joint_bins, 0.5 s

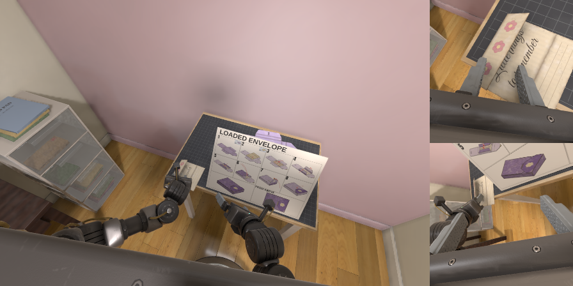R joints -13 9 -50 122 32 -53 -148, 358 -16 177, 66 39 -64, -8 -81 -58, 110. L joints 11 20 -58 81 41 -54 -157, 506 239 22, 65 24 -72, 9 -97 -24, 44. Torso joints 944. Base. Camera 119 9 833, 60 9 -79, 15 -99 0

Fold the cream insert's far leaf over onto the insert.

128 128 128 128 128 128 128 255 120 152 165 139 19 173 175 96 128 128 128 128
